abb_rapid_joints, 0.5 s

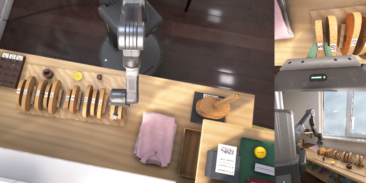R joints 40 56 90 0 34 6, 393 -365 107, 0 0 -100, -72 -69 0, 26. Torso joints 533. Base. Camera 623 -439 1478, -16 14 -98, 62 78 1
MoveAbsJ [40.0,55.6,90.2,-0.2,34.2,6.2], vmax, fine, tool0;
g_MoveTo 26.0;
Set_torso [532.5];
Set_base [0.0,0.0,0.0];

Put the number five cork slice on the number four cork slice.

MoveAbsJ [39.9,57.1,90.1,-0.2,32.8,6.3], vmax, fine, tool0;
Set_base [-0.1,-0.1,0.0];
